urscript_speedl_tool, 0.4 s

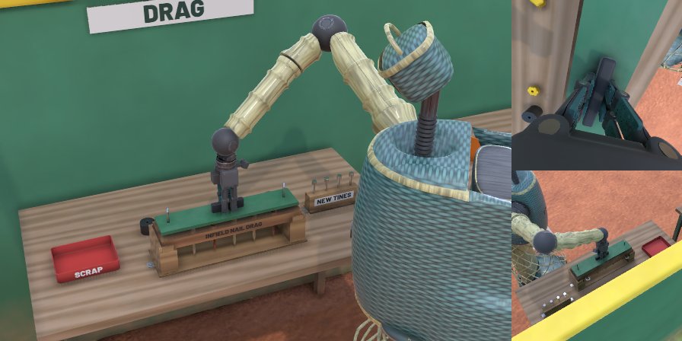R -96 1185 1793, 1 100 0, 37 -1 -93, 18. Camera 2116, 0 51 86, 100 0 0

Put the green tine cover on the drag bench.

speedl(in_tool([-0.001, 0.000, -0.071, 0.00, 0.00, 0.00]), a=5)
rq_move(255)
